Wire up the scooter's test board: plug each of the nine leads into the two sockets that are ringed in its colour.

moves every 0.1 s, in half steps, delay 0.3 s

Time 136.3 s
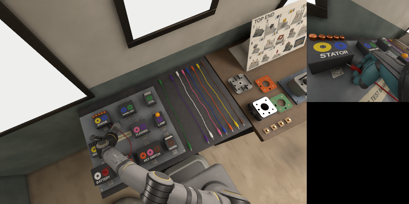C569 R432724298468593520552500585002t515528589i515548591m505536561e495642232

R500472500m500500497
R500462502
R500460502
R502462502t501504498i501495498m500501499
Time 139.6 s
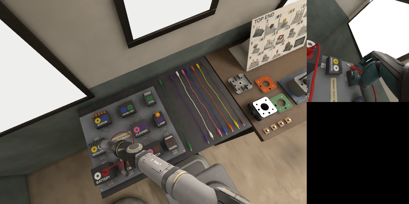C569 R440683268473594519407469521002t515528590i516547592m506537554e534601225

R517534462551448533500
R515540471552452535500e443528513
R512542479547460531500
R509542486540468529500
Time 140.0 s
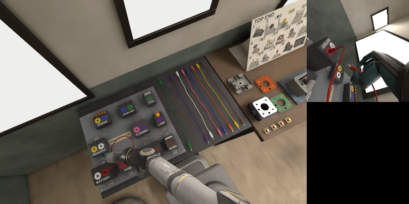C569 R443685259454584530411459479002t515528590i516547592m506537554e534601224

R506534491529478521500
R505526497517486515500
R504516499
hold
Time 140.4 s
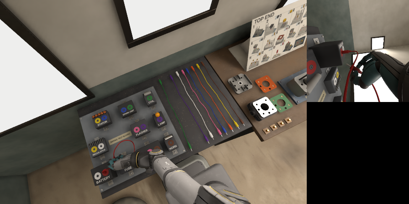C569 R444691255433565536428454448002t515528590i516547592m506537554e525605226

hold
hold
hold
hold
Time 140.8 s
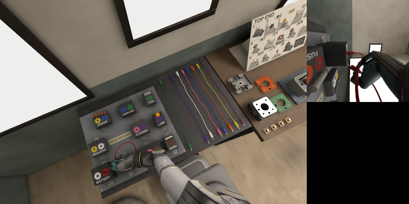C569 R444695255427557536434454440002t515528590i516547592m506537554e520609228

hold
R504504497510504498500
R505512493522510496500
R507522484539518490500
R510530480553524488500
R513536475560528486500
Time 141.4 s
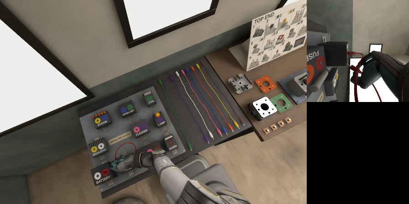C569 R444695255427557538434456440002t515528590i516547592m506537554e520609228

R515540475564530485500
R514542479557526487500
R511540486545522489500
R509538492527514493500
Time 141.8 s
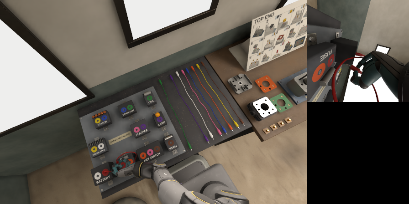C569 R446700252437546562424477439002t515528590i516547592m506537554e518609223

R505532497
R504524499
R502516502
hold
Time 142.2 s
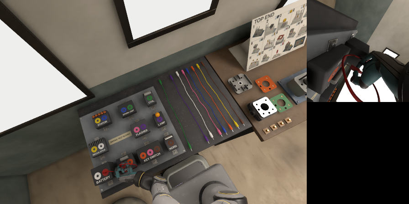C569 R448706250447533578417495445002t515528590i516547592m506537554e512613216

hold
R500502502500500500500
Rt501506498i501494497
Rm500501499
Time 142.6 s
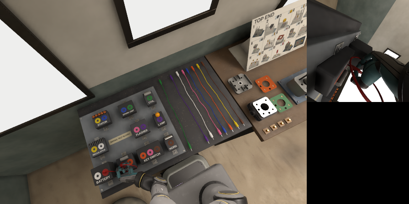C569 R448708250447532579416496445002t515528590i516547592m506537554e509615215

Rt501507497i501493496
Rt501508497i501492496
Rt501509496
hold
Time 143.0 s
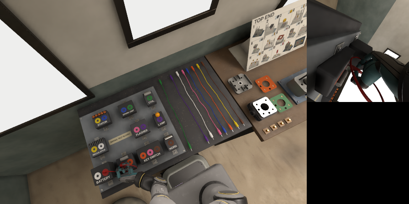C569 R448708250447532579416496446002t515528590i516547592m506538554e509616215

Ri502491495
hold
hold
hold
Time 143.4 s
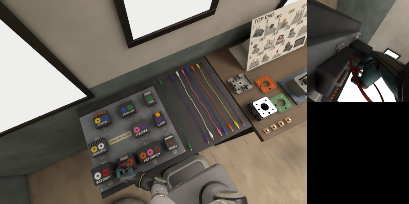C569 R448708250447532579416496446002t514528590i515547592m506538553e509616215

hold
R503502504
hold
R503504504
hold
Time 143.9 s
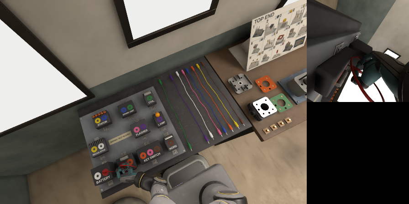C569 R448708249447532579416496445001t514528590i517547592m506538553e509616215

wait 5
R503496504
R503486504
R501472504498500500500
R497454507492500502500
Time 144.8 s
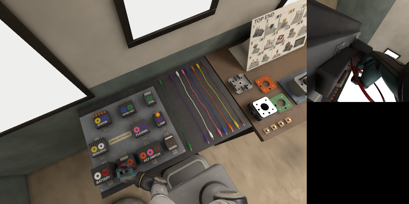C569 R448709249447532579416496445001t514528590i517547592m506538553e509616215

R490438510480500502500t501506498i500494497
R483428516470500504500t500504498i499496498
R483432516468500502500
R485446515474500503500
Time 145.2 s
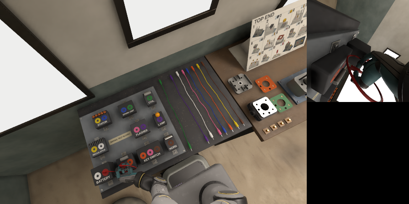C569 R448705250447533578416495446001t514528590i517547592m506538553e512613215

R492466510482500502500t501505498m500499501
hold
hold
hold
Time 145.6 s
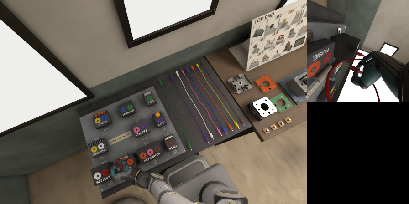C569 R445695251447544572416486447002t514527590i515547592m506538553e523605218

hold
hold
hold
hold
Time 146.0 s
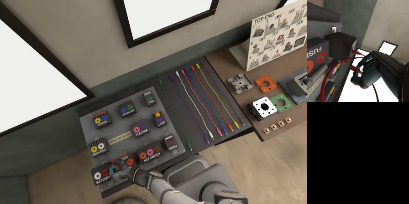C569 R444693252447547570416483448002t514527590i515547592m506537554e525604219

R506510499508500498500
R509526496514500499500
R516546491526500497500
R520562486532500498500
R520564488528500497500
R515556491520500498500e441546479
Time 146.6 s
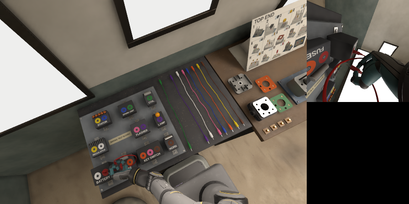C569 R445695252447545572416485447002t514527590i515547592m506537554e523605218

R509542496
R506530499
R502520502
hold
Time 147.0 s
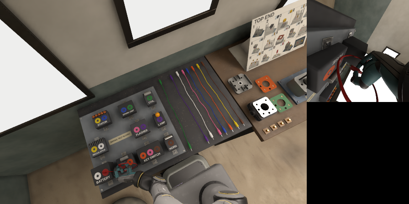C569 R447704250447535578416494446002t514527590i515547592m506537554e514612216

R500506502
hold
hold
Rt501506498i501495498
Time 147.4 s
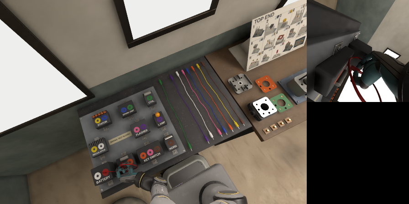C569 R448708249447533578416496446002t514527590i515547592m506537554e509615215

Rt501507497i501494497m500501499
Ri501493497
Rt501508497i501492496
Rt502509496i502491495
hold
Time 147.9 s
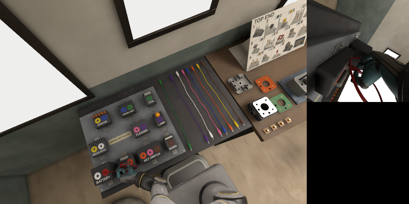C569 R448708249447533578416495446002t514528590i515547592m506537554e509616215

hold
R505502505t502516492i502486491m500499501
R507506507t504523485i504479483
R509510506t504525482i504477480
R507514507m500500499
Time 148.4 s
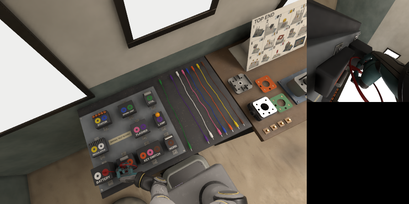C569 R448708249447533578416495446002t514528590i517547592m506538553e509616215

R505518505
R505520503i506476480m500501499
R505520503t505524482
R505522503
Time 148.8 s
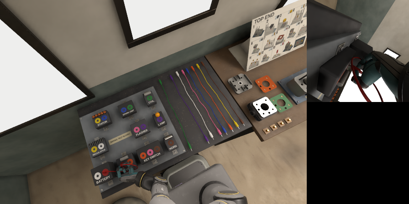C569 R448709250447533578416495445000t514530590i516547592m506537554e508616215

R505526503
R505524503
R505522503
hold
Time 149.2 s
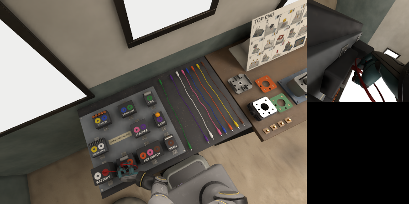C569 R448711250447533578416495446000t513530590i515548592m506538553e507618215

hold
hold
R500506500t508524483
R496496499t507518489i505481486m500499502
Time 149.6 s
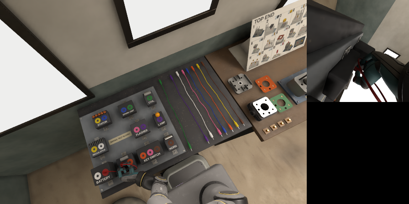C569 R448712250447532578416494446000t510531589i515548592m506538553e505620215

R495496497502500498500t505505497i501495495m500498506
R495496497t504495501i500506499m500500507
R497496496t503494501i499508500m500500508
R502490491500500498500t503494501i499508500
R509480486493500495500t502496500i499504500
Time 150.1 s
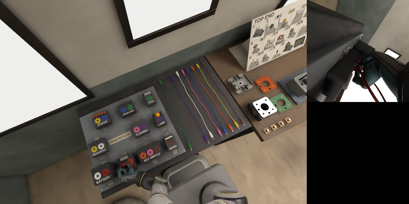C569 R448712250447533578416495446000t512530590i515547592m506537555e506619215

R515466481486500491500t501498500i500501500
R518450476472500483500t500501500
R520438476462500475500
R525436491459504467500
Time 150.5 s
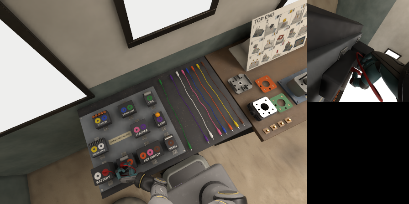C569 R448711248448534578416496446010t515523591i514555591m506537562e508617214

R531442512462506465500
R545458544472510463500
R561474570480512463500
R578492586484514462500
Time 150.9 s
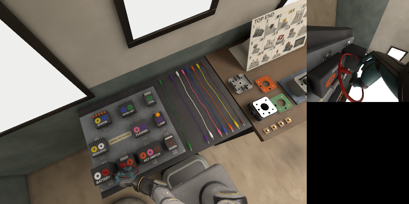C569 R451703244453553571415497447010t515524591i515555592m506537563e524605216

R592502594487512464500
R598508591486512468500
R598510585484510473500
R597510577483508475500
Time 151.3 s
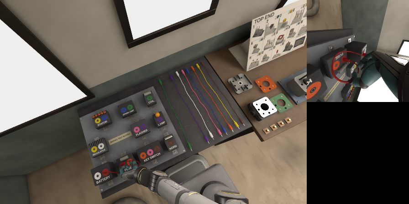C569 R460698252469570565413507451009t515524591i515555592m506537563e539599219

R607510577481506475500
R622512582478506474500
R637512583476506472500
R645510583474506472500
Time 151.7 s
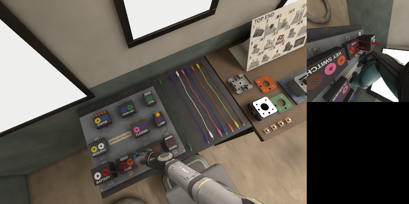C569 R475700266484579559412517455009t515524591i515555592m506537563e546598222

R650508578473506475500
R652504576473506477500
R653502574473506479500
R653500572472506481500
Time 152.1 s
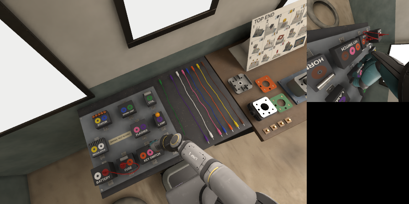C569 R496701279497587550414523455009t515524591i515555592m506537563e548597224

R654500569472506483500
R654500565470504483500e467532580
R655502563471504485500
R656502559471504487500
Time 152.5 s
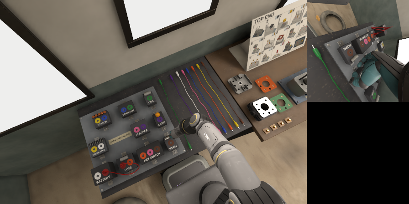C569 R520702291509593536415526455009t515524591i515555592m506537563e547599231

R658504556469506490500
R659506552468508492500
R658512546466508492500
R659518542466508494500
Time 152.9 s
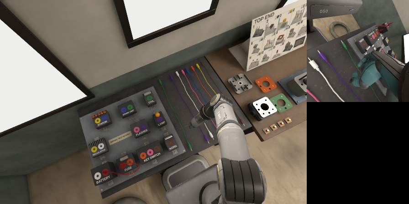C569 R545702301517596520416525452009t515524591i515555592m506537563e542605245

R660526534465510497500
R658534526462512501500
R645544514460512504500
R629548503460514506500
